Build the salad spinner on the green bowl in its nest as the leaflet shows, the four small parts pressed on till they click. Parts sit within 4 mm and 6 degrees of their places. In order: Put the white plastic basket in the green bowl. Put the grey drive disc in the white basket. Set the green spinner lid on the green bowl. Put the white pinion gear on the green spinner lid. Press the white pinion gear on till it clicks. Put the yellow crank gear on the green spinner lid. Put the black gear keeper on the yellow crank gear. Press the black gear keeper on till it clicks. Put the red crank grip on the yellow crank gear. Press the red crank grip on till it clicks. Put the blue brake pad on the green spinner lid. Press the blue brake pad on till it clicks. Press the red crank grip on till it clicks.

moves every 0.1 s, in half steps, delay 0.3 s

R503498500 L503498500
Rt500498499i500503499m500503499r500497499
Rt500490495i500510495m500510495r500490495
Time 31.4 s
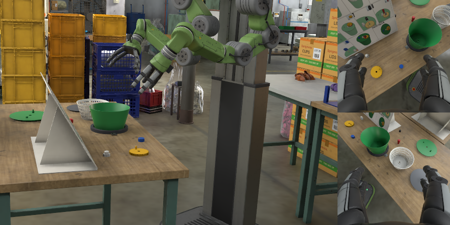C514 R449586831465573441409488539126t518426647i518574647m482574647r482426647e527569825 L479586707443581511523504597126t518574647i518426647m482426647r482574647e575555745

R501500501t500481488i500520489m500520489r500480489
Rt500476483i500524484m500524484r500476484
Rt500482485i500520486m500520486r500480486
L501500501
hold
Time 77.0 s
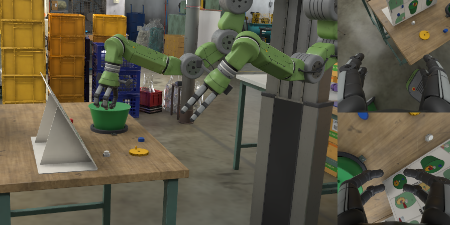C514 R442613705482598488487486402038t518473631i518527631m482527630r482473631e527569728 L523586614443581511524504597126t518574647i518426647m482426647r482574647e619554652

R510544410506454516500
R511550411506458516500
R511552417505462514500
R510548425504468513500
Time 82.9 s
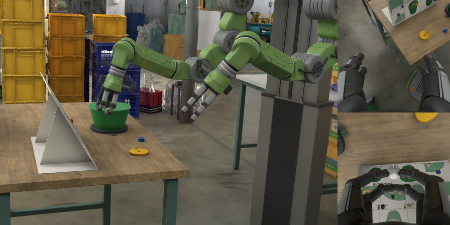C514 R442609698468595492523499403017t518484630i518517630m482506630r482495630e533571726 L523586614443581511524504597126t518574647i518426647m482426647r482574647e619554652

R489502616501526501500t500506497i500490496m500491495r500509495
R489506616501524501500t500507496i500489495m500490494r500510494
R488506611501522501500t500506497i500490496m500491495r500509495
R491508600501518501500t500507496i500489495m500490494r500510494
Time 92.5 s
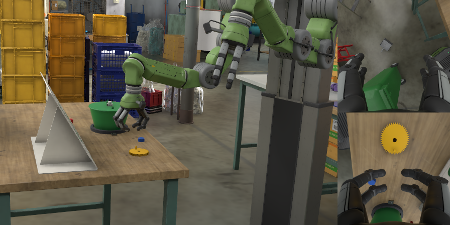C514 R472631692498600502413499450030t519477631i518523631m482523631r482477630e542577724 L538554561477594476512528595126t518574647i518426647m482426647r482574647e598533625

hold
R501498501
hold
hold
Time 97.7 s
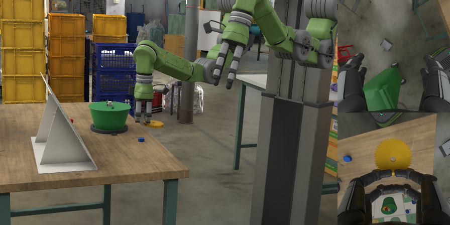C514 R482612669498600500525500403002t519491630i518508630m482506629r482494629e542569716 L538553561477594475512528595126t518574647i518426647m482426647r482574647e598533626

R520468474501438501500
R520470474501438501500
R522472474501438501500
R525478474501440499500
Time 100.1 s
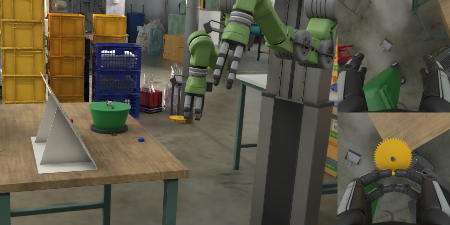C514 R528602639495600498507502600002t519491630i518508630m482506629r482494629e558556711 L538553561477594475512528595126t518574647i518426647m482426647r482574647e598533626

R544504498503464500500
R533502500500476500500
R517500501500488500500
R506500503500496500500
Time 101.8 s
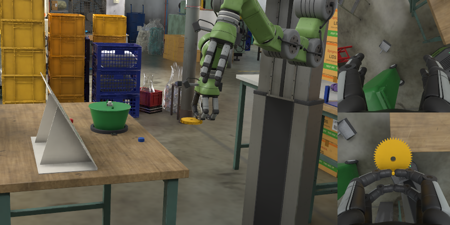C514 R532603651495600498467500594002t519491630i518508630m482506629r482494629e550556728 L528553574477594475512528595126t518574647i518426647m482426647r482574647e587533641

B496441501
B496438501
B496436500
B496434500
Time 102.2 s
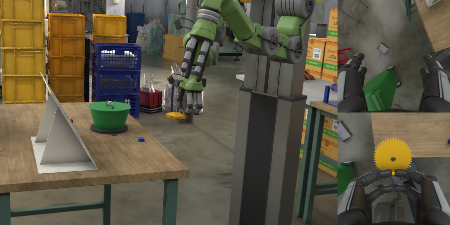C514 R518603668495600498467500594002t519491630i518508630m482506629r482494629e536556747 L515554591476594475512528595126t518574647i518426647m482426647r482574647e573533659

B495432500
B495431501
B496432501
B496433501
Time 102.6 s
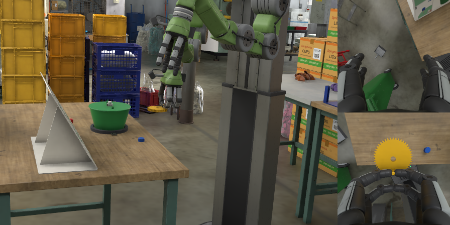C514 R500603691495600498467500594002t519491630i518508630m482506629r482494629e518556769 L497553614477594475511528595126t518574647i518426647m482426647r482574647e555533682

B496434500
B496436500
B496439500
B496441501
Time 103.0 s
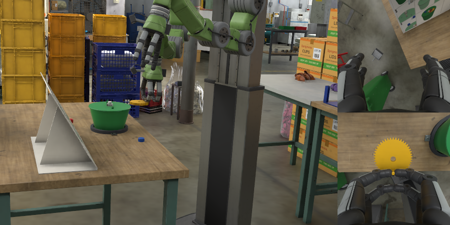C514 R482603714495600498466500594002t519491630i518508630m482506629r482494629e500556792 L479553637477594475511528595126t518574647i518426647m482426647r482574647e537533705

B496446501
B497450500
B497455500
B497460500
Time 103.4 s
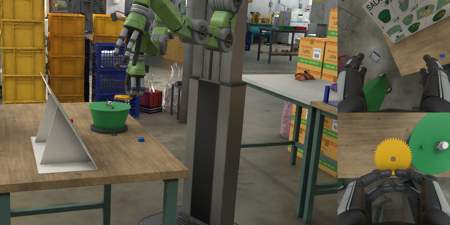C514 R466603735495600498466500594002t519491630i518508630m482506629r482494629e484556812 L462553658477594475511528595126t518574647i518426647m482426647r482574647e521533725

B498466500
B499472500
B499479501
B499486500
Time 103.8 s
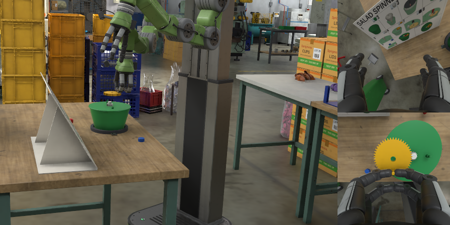C514 R454603750495600498466500594002t519491630i518508630m482506629r482494629e473556826 L451553673477594475511528595126t518574647i518426647m482426647r482574647e510533739

B499492500
hold
hold
hold
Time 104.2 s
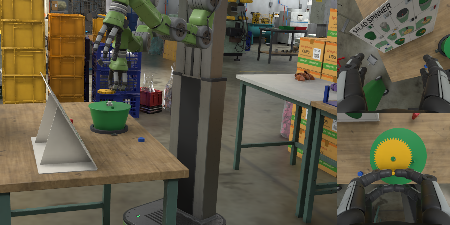C514 R448603757495600498466500594002t519491630i518508630m482506629r482494629e468556832 L445553680477594475511528595126t518574647i518426647m482426647r482574647e506533744

hold
hold
hold
R500514506
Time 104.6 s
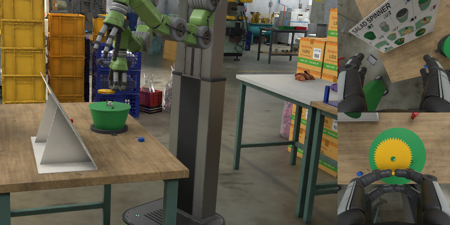C514 R449603756495600498466500594002t519491630i518508630m482506629r482494629e468556832 L446553679477594475511528595126t518574647i518426647m482426647r482574647e506533744

R501530507500502500500
R501534507
R501528504
R501516504
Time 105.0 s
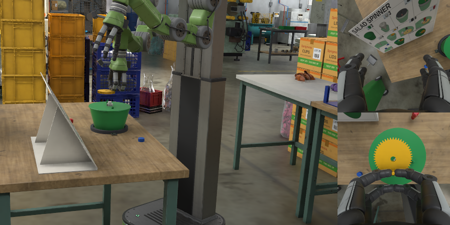C514 R449606757495600498466500594002t519491630i518508630m482506629r482494629e469557832 L446553680477594475511528595126t518574647i518426647m482426647r482574647e506533744

hold
hold
hold
R499498523
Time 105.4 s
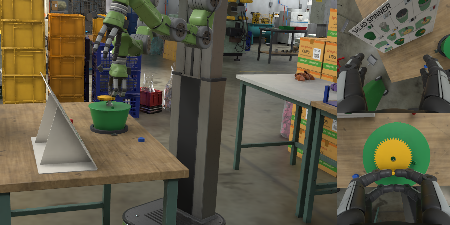C514 R449611757495600498467500594002t519491630i518508630m482506629r482494629e469559833 L446553679477594475511528595126t518574647i518426647m482426647r482574647e506533744

R500498544501502499500
R500500559
R500502565
R499510550503500500500
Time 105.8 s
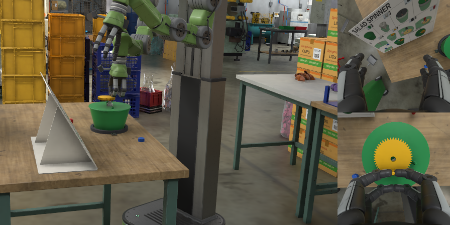C514 R449611760495600498467500594002t519491630i518508630m482506629r482494629e469559837 L446553679477594475511528595126t518574647i518426647m482426647r482574647e506533744

R500518527
R501518510
R500512503
R500510500
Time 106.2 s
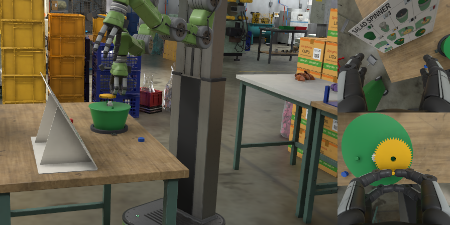C514 R449612771495600499468499595002t519491630i518508630m482506629r482494629e471560846 L446553680477594475511528595126t518574647i518426647m482426647r482574647e506533744

R501508501
R503510503
R501514504
R500512503
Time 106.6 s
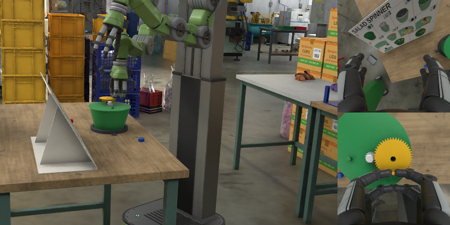C514 R448615772495600500468499595002t519491630i518508630m482506629r482494629e471561846 L446554679477594475511528595126t518574647i518426647m482426647r482574647e506533744

R501508501
R501506501
R501504501
hold
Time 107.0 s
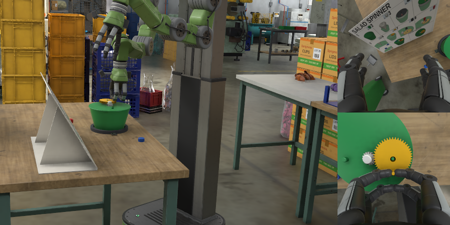C514 R449618772495600500468499595002t519491630i518508630m482506629r482494629e471562846 L446553680477594475511528595126t518574647i518426647m482426647r482574647e506533744

R500500503
hold
hold
Rt500506497i500490495m500492496r500508496
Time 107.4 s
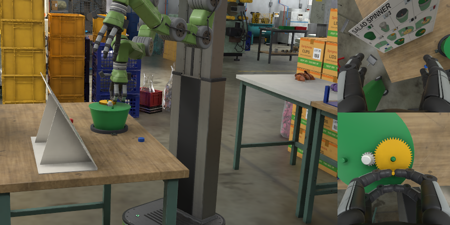C514 R449619772495600500468499595002t519491630i518508630m482506629r482494629e471563846 L446553680477594475511528595126t518574647i518426647m482426647r482574647e506533744

Rt500502499i500496499m500497499r500503499
Rt500499500i500501500m500501500r500499500
Rt500499500
Rt500498500i500502500m500502500r500498500
R501500501t500497500i500502500m500502500r500498500
Rt500494500i500506500m500507500r500493500
Rt500487500i500513499m500513500r500488500
Rt500482500i500517500m500516501r500485501
Rt500483500i500511500
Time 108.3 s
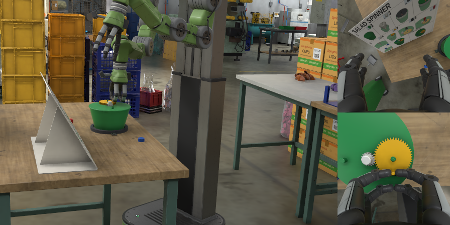C514 R448619772495600500468499595007t519488630i518511631m482508630r482491630e471563846 L446553680477594475511528595126t518574647i518426647m482426647r482574647e506533744

hold
Rm500503500r500497500
Rt500498504i500496499m500497499r500502499
Rt500505503i500491497m500492497r500508497
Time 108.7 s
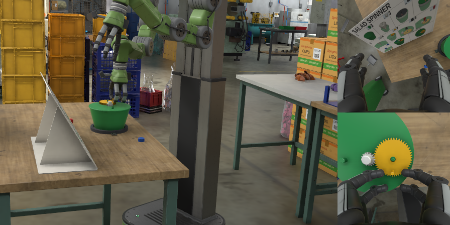C514 R449619772495600500468499595040t519470630i518525631m482523631r482477630e471563846 L446553680477594475511528595126t518574647i518426647m482426647r482574647e506533744

Rt500509500i500486494m500487494r500513494
Rt500510497i500489495r500510495
Rt500507495i500492497m500490496r500510496
Rt500501499i500511505m500511505r500489505
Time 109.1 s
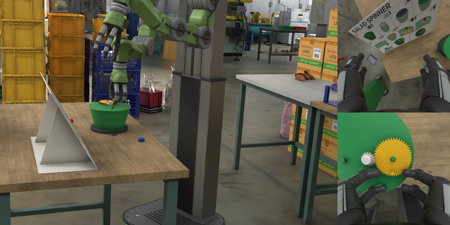C514 R449619772495600500468499595036t519469633i518521629m482520629r482480629e471563846 L446553680477594475511528595126t518574647i518426647m482426647r482574647e506533744

Ri500515506
Ri500513505
Ri500505501
Ri500501500
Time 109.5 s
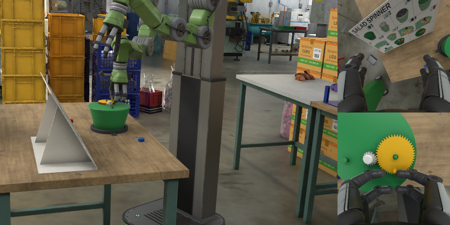C514 R449619772495600500468499595024t519476630i518516628m482515628r482485627e471563846 L446553680477594475511528595126t518574647i518426647m482426647r482574647e506533744

Rm500501500
hold
R501496501
R501480501
R500462503
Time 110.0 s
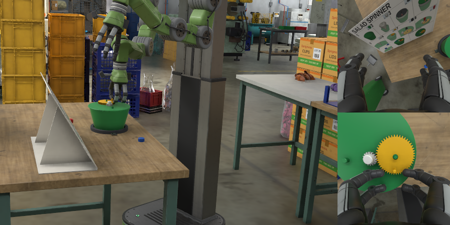C514 R449619772495600500468499595034t519475630i518525630m482525631r482475631e471563846 L446553680477594475511528595126t518574647i518426647m482426647r482574647e506533744

R500448503
R501444501
R501452501
R501464501
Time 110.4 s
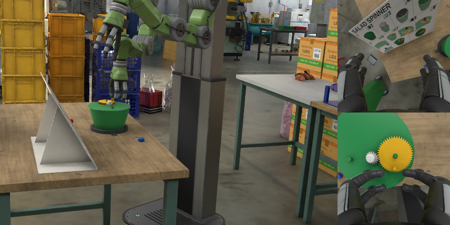C514 R448613772495600500468499595034t519475631i518525630m482525631r482475631e471560846 L446553680477594475511528595126t518574647i518426647m482426647r482574647e506533744

R501480501
R501494501
hold
hold
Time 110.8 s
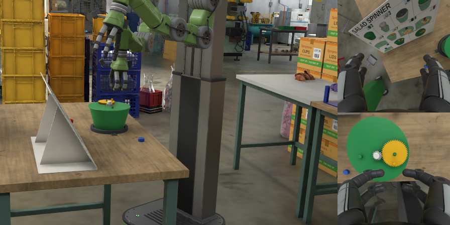C514 R449604772495600499468499595034t519475631i518525630m482525631r482475631e471557845 L446553680477594475511528595126t518574647i518426647m482426647r482574647e506533744

hold
B506498500
B517495500
B528491500
B537488500
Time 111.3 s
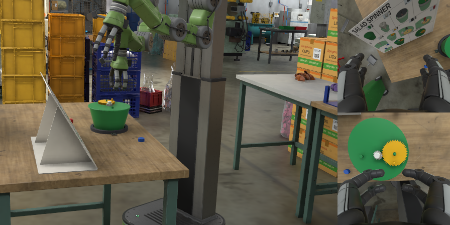C514 R448604772495600500468499595034t519475631i518525630m482525631r482475631e470557845 L446553680477594475511528595126t518574647i518426647m482426647r482574647e505533744

R489504497500500497500 B544486500
B548486500
R497500500 B547486500
B544486500
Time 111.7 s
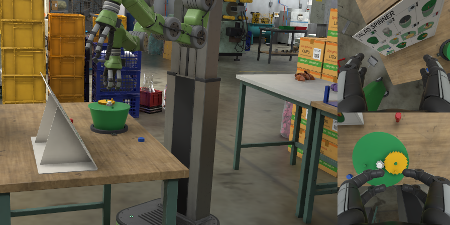C514 R437603766495600500468499595034t519475631i518525630m482525631r482475631e456557838 L434553674476594475511528595126t518574647i518426647m482426647r482574647e490533737

B537488500
B528491500
B518494500
hold
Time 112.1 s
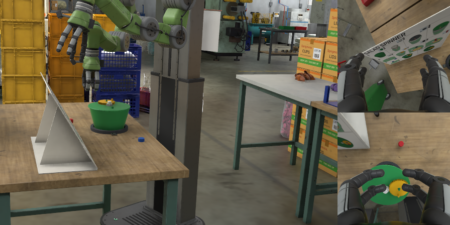C514 R416604757496600500468499595034t519475631i518525630m482525631r482475631e438557830 L413554664477594475511528595126t518574647i518426647m482426647r482574647e473533729

hold
hold
hold
hold
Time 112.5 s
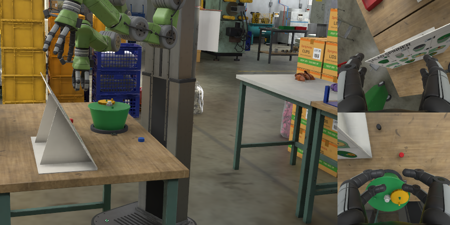C514 R410604754496600500468499595034t519475631i518525630m482525631r482475631e433557828 L407554662477594475511528595126t518574647i518426647m482426647r482574647e468533727

hold
hold
hold
hold
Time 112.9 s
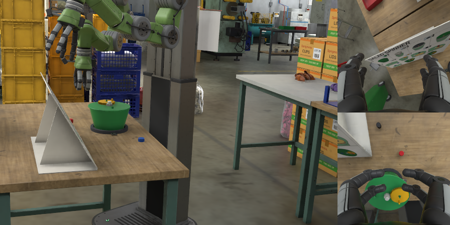C514 R411604755496600500468499595034t519475631i518525630m482525631r482475631e433557828 L409553662477594475511528595126t518574647i518426647m482426647r482574647e468533727

hold
R480500505499510499500
R452502506497520497500
R430504507495532494500
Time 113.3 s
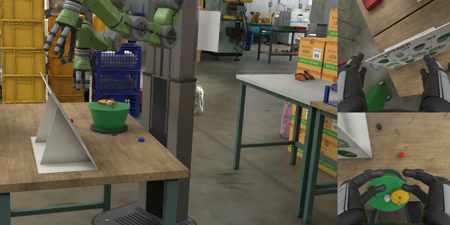C514 R411604755496600500468499595034t519475631i518525630m482525631r482475631e433557828 L408553662477594475511528595126t518574647i518426647m482426647r482574647e468533727

R421508505492542494500
R424522497493548493500
R435534486493552493500
R446546474493554493500
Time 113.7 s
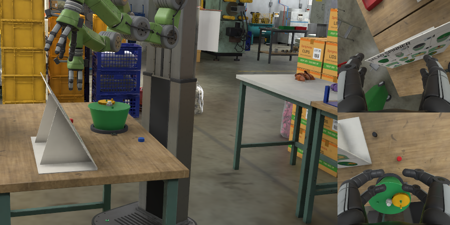C514 R400605755499600497486502599034t519475631i518525630m482525631r482475631e430558826 L408553662477594475511528595126t518574647i518426647m482426647r482574647e468533727

R459552464493554490500
R469554458495554488500
R477554454495554488500
R490552444495552488500
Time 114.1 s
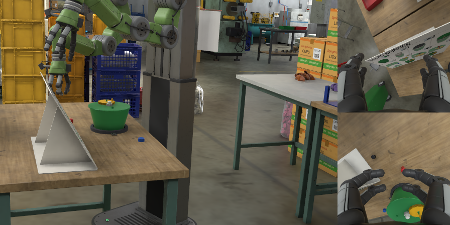C514 R386613751504600493525506597034t519475631i518525630m482525631r482475631e424563819 L408553662477594475511528595126t518574647i518426647m482426647r482574647e468533727

R500548438495550488500
R507544439496544490500
R511538444498536491500
R510530455497526494500
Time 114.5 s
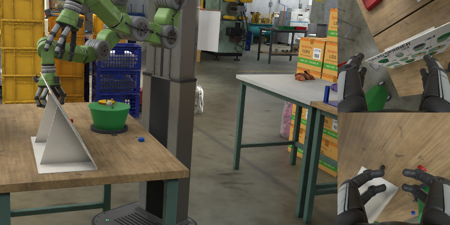C514 R382625739510599488561504579034t519475631i518525630m482525631r482475631e418567810 L408553662477594475511528595126t518574647i518426647m482426647r482574647e468533727

R508520468497518497500
R508510482
R503502494497502500500
hold
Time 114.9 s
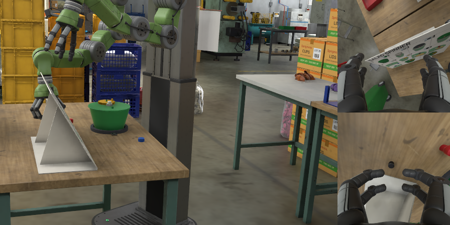C514 R383633728513598484578500562034t519475631i518525630m482525631r482475631e415567804 L408553662477594475511528595126t518574647i518426647m482426647r482574647e468533727

hold
hold
R503514500500500500500t500503500i500497500m500497500r500503500
R503530497t500502499i500498499m500498499r500502499
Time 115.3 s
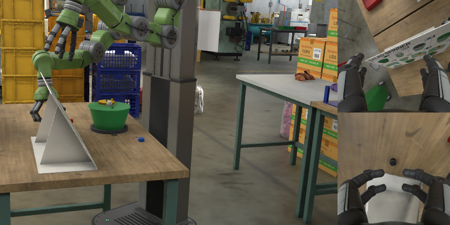C514 R383634726513598483580500560034t519475631i518525630m482525631r482475631e415567803 L408553662477594475511528595126t518574647i518426647m482426647r482574647e468533727

R503538497501500499500t500504499i500494498m500493498r500506498
R501538499t500501500i500500501m500499500r500501500
R501534501t500502500i500496499m500495499r500505499
R503526503t500500501i500500501m500501501r500500501
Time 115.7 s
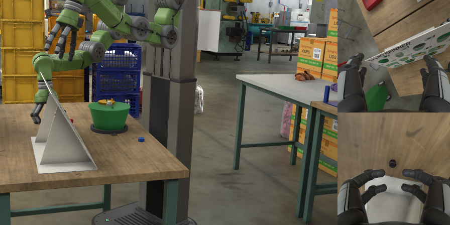C514 R384638726513598483580500560030t519477630i518523630m482523630r482477630e415568802 L408553662477594475511528595126t518574647i518426647m482426647r482574647e468533727

R500512503t500501499i500497499m500497499r500503499
Rt500504498i500493497m500493497r500507497
Rt500501501i500500501m500501501r500499501
Rt500500501
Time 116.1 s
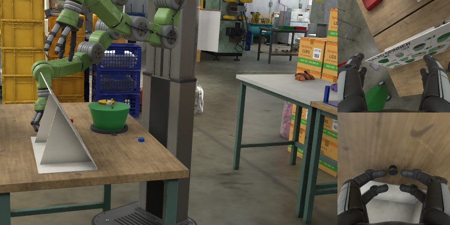C514 R384645726513598484580499560026t519478630i518521630m482520630r482480630e414568801 L408553662477594475511528595126t518574647i518426647m482426647r482574647e468533727

Rt500501501i500500502m500500502r500500502
Rt500505500i500496501m500496501r500504501
Rm500495500
Rt500505500i500495500m500495500r500505500
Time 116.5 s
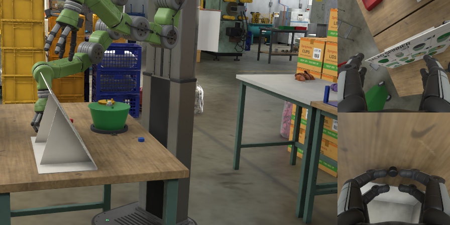C514 R384645726513598484580499560023t519480630i518519630m482519630r482481630e414568801 L408553662477594475511528595126t518574647i518426647m482426647r482574647e468533727

Rt500501500i500498500m500495500r500505500
Rt500498500i500500499m500495500r500505500
Rm500495500r500505500
Rm500495500r500505500
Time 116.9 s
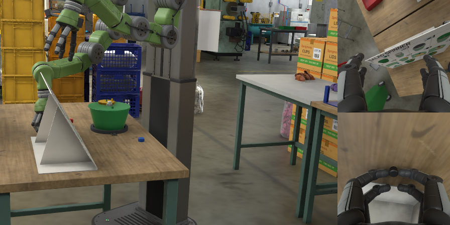C514 R384645726513598484580499560015t519485631i518516631m482514631r482486631e414568801 L408553662477594475511528595126t518574647i518426647m482426647r482574647e468533727

Rm500495500r500505500
Rt500502500m500499500r500501500
Rt500505498i500495498m500496497r500504497
Rt500504500i500498501m500497500r500503500
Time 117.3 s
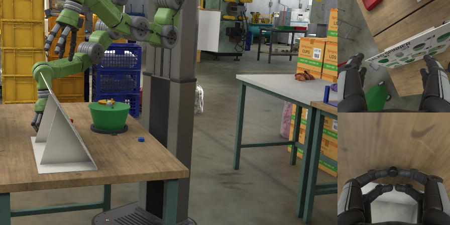C514 R384645726513598484580499560017t519482631i518516630m482508631r482492631e414568801 L408553662477594475511528595126t518574647i518426647m482426647r482574647e468533727

Rt500502500i500499500m500498499r500502499
Rt500504499i500495498m500495498r500505498
Rt500506497i500490495m500491494r500509494
Rt500507496i500489494m500490493r500510493
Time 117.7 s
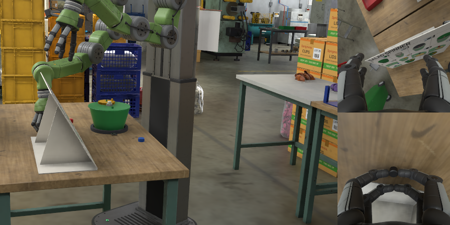C514 R384645726513598484580499560015t519485631i518516631m482507631r482494631e414568801 L408553662477594475511528595126t518574647i518426647m482426647r482574647e468533727

Rt500508496i500489494m500489493r500511493
R501496501m500489494r500511494
R501490504
R500472511500508500500
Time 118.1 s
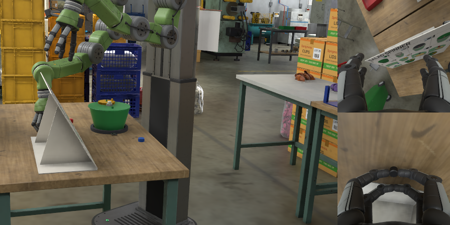C514 R384645726513598484580499560013t519486630i518515630m482506630r482494630e414568801 L408553662477594475511528595126t518574647i518426647m482426647r482574647e468533727

R498456521501518501500
R495446539504534502500
R492444556506548500500
R492446562506556500500
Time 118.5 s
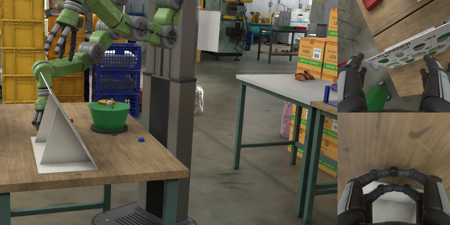C514 R383641727512598483582499557012t519486630i518515630m482506631r482494630e416569804 L408553662477594475511528595126t518574647i518426647m482426647r482574647e468533727

R492450562506560500500
R489454559504562502500
R488454555504562502500
R488452552503562500500
